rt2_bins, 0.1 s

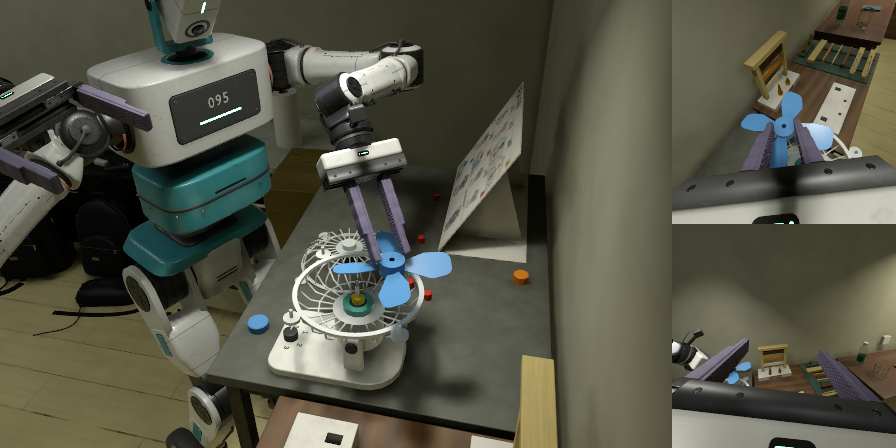R 414 -350 501, 96 22 -15, 20 -97 -14, 128. L 605 -47 266, 63 -30 -72, -43 -90 0, 36. Base. Camera 1047 -591 773, -60 59 -54, 73 68 -6

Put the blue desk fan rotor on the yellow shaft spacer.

0 128 128 128 128 128 128 0 115 127 121 128 128 128 203 128 128 128
